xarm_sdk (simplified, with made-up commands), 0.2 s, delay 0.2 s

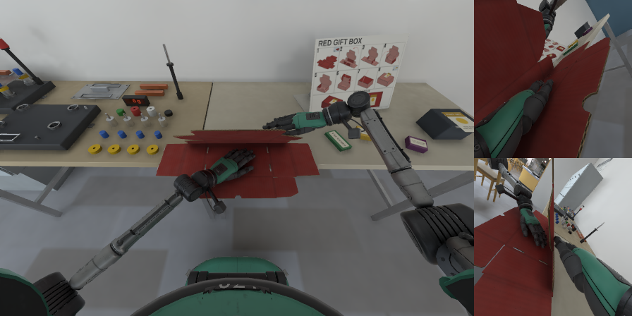R 538 -194 848, 4 24 -97, 18 95 24, 27, tips 55 106 71, 26 142 99, 4 153 102, -17 142 101, -39 120 88. L 454 1 746, 31 -30 -90, -64 64 -43, 31, tips 55 -104 74, 27 -144 94, 6 -154 101, -17 -145 97, -40 -122 86. Base. Head 0 45. Camera 138 0 1276, 60 0 -80, 0 -100 0
right.set_servo_cartesian([537.8, -193.7, 848.1, 165.9, -0.1, 169.5])
right.set_gripper_position(237)
right.move_thumb(55.5, 105.8, 71.1)
right.move_index(26.4, 141.8, 99.3)
right.move_middle(4.0, 153.5, 102.2)
right.move_ring(-17.2, 141.9, 101.4)
right.move_little(-39.3, 120.5, 88.4)
left.set_servo_cartesian([453.9, 1.2, 745.9, -154.5, 0.4, -134.7])
left.set_gripper_position(270)
left.move_thumb(55.5, -103.7, 73.8)
left.move_index(26.7, -144.3, 94.0)
left.move_middle(5.6, -154.2, 101.3)
left.move_ring(-16.8, -144.9, 97.2)
left.move_little(-39.6, -122.3, 85.6)
base.move(0.0, 0.0, 0.0)
head.move(0.1, 45.0)

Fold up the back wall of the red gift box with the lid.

right.set_servo_cartesian([519.9, -200.7, 823.2, 172.1, -0.2, 175.7])
right.set_gripper_position(278)
right.move_thumb(59.7, 102.0, 74.8)
right.move_index(27.2, 144.1, 96.0)
right.move_middle(4.1, 153.5, 102.3)
right.move_ring(-18.0, 145.0, 97.3)
right.move_little(-39.7, 122.6, 85.2)
left.set_servo_cartesian([453.4, 2.6, 737.9, -156.9, -0.2, -134.5])
left.set_gripper_position(240)
left.move_thumb(54.6, -103.9, 75.0)
left.move_index(26.7, -143.0, 97.0)
left.move_middle(2.5, -148.2, 107.2)
left.move_ring(-17.3, -139.4, 102.9)
left.move_little(-39.7, -123.3, 85.6)
